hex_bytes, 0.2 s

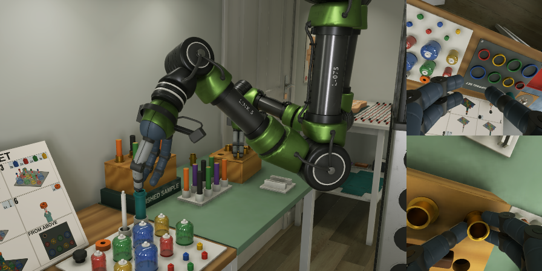R 132 448 1497, -2 99 -12, -10 -12 -99, 13, tips 0 -14 143, 12 17 145, -12 16 145. L -109 269 726, -28 96 3, -29 -5 -95, 25, tips 0 21 145, 12 -21 146, -12 -20 146. Base. Camera 554, 0 25 97, 100 0 0

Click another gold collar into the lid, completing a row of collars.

8057FF7FE800800800FF28007AA85E80085283C800851848800800800800800800CE4800800800800800800800800800800800800
